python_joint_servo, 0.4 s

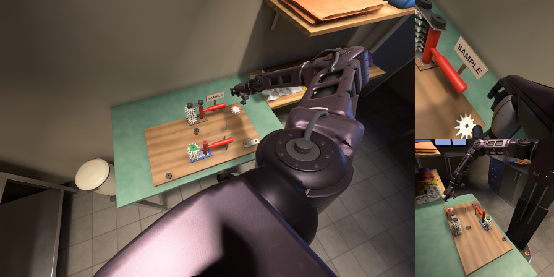R joints 71 81 -114 78 107 -10 -9, 421 -504 129, 0 2 -100, 100 -7 0, 32, tips 13 8 91, 13 70 92, 5 37 62, -8 34 55, -18 33 50. Torso joints 808. Base. Head -39 62. Camera 100 -45 711, 37 -30 -88, -64 -77 0
arm.servo_j([1.233, 1.417, -1.998, 1.360, 1.859, -0.175, -0.165])
arm.gripper.move(0.032)
arm.move_thumb(0.013, 0.008, 0.091)
arm.move_index(0.013, 0.070, 0.092)
arm.move_middle(0.005, 0.037, 0.062)
arm.move_ring(-0.008, 0.034, 0.055)
arm.move_little(-0.018, 0.033, 0.050)
torso.move(0.808)
base.move(0.000, 0.000, 0.000)
head.move(-0.688, 1.075)

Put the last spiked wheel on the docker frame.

arm.servo_j([0.758, 1.223, -1.595, 1.038, 2.094, -0.112, -0.364])
arm.gripper.move(0.033)
arm.move_thumb(0.013, 0.008, 0.092)
arm.move_index(0.012, 0.070, 0.091)
